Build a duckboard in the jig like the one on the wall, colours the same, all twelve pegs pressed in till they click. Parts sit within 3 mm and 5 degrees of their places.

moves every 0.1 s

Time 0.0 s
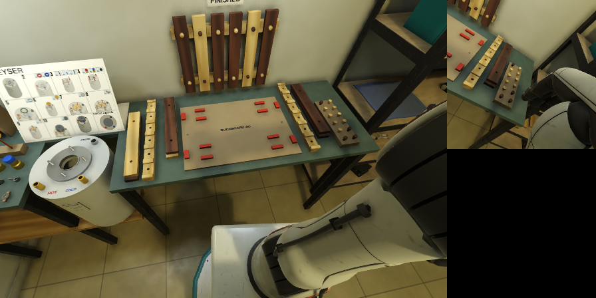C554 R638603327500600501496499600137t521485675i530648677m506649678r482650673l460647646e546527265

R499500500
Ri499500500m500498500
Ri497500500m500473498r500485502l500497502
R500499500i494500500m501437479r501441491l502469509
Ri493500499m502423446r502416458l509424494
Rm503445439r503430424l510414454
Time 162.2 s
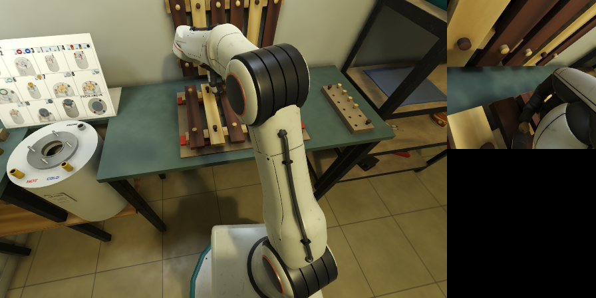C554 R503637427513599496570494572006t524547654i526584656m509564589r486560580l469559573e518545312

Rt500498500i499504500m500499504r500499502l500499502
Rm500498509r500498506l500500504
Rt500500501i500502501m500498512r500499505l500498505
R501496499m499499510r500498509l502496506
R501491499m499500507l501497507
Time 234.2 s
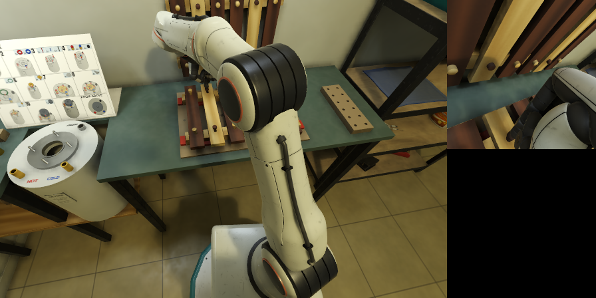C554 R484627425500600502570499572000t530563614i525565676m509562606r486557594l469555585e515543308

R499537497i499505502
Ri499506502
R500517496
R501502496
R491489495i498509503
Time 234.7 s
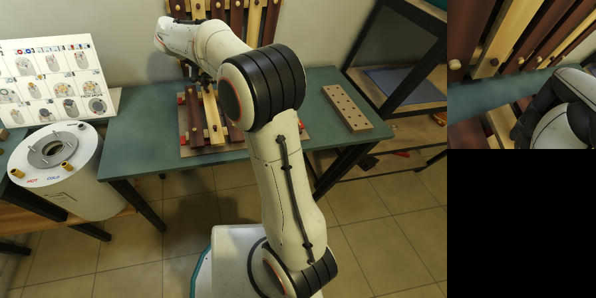C554 R484630424500600501570500572000t530562614i525563675m509562606r486557594l469555585e515544308

R475477494i498509503
R462474492i499504501
R460487491i500501500
R470498493i500498499
R487500496
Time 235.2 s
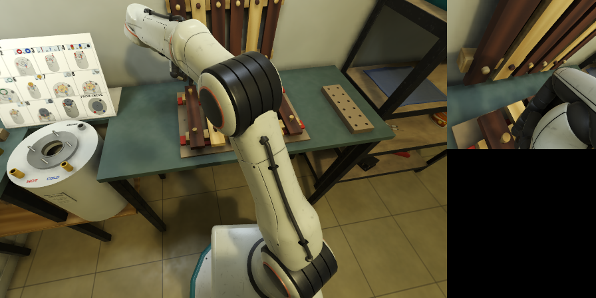C554 R468623420500600500570500572000t530563614i524569677m509562606r486557594l469555585e508547309

Ri500497499
hold
hold
R501508500
R501516500
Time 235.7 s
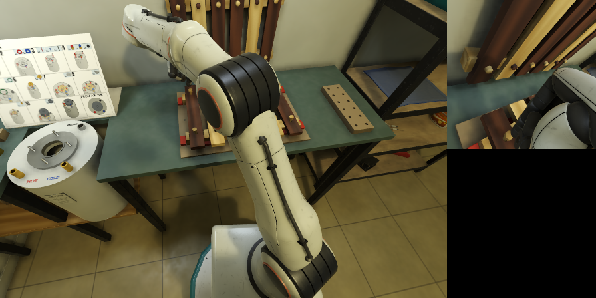C554 R467624420500600500570500572000t530563614i525566676m509562606r486557594l469555585e507548309

R501520500i500501500
R501519499i500498499
R501526497
R499534497i500502501
R500528498
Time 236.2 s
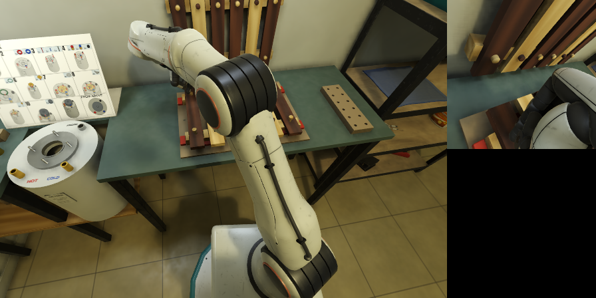C554 R466632421500600501570500572000t530563614i526557672m509562606r486557594l469555585e506549311

R502510499i498512506
R502497498i497515507
R502483495i497517507
R507473478i497514505
R511470458i498513504
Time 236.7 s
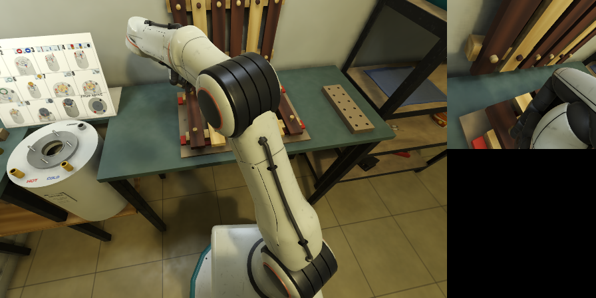C554 R467629418500600500570500572000t530562614i525564676m509562606r486557594l469555585e509545307

R510480448i499506502
R510491447i500502501
R510497450i500499500
R510498449i500498499
R510497448
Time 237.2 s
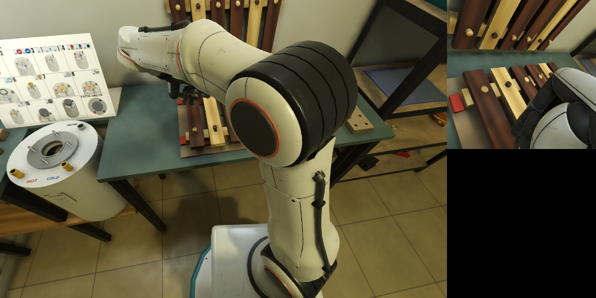C554 R472623390500600501570500572000t530563614i524568677m509562606r486557594l469555585e520533287

R510498448
R509499450
R508502455i500502501
R506509472
R503515489
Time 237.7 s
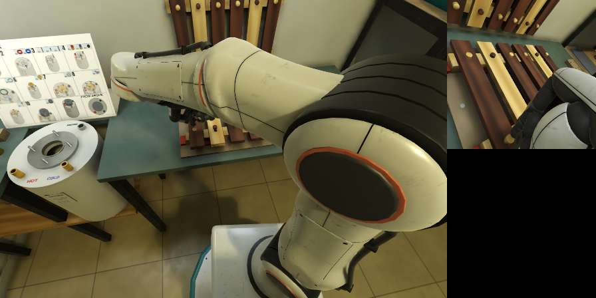C554 R476623367500600501570499572000t530562614i525565676m509562606r486557594l469555585e530528273

R501519499i499502501
R501521500
R501526498
R501532498i499503501
R501526497i499508503
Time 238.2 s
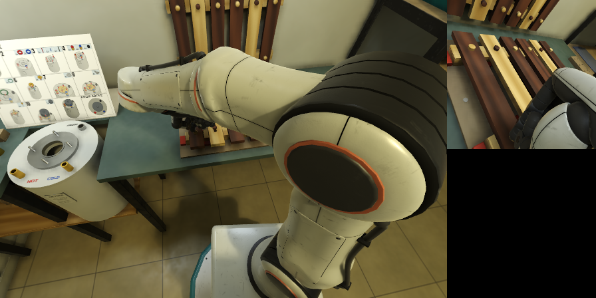C554 R476632367499600501570500572000t530562614i526558673m509562606r486557594l469555585e527529275

R502519498i498513505
R502498499i497516506
R505484500i497516506
R521473504i497518506
R537470507i497515505
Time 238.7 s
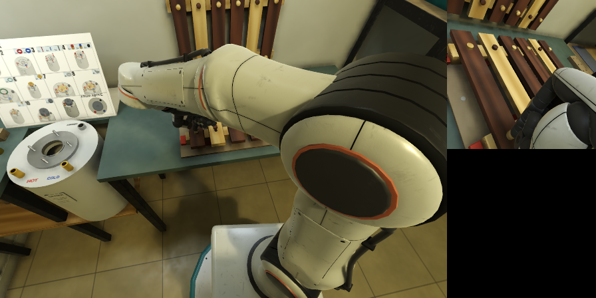C554 R477629366500600500570500572000t530562614i525566676m509562606r486557594l469555585e531528273

R542480508i500502501
R538494507i501495499
R523507504i501493498
R508515501
R501519500
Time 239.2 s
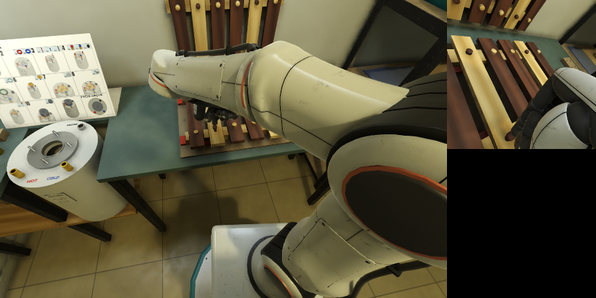C554 R494626370499600500570501572000t530563614i524569677m509562606r486557594l469555585e537527268

R500521499
R500526498
R500530497
R499524496i501497499
R498521496i501497499
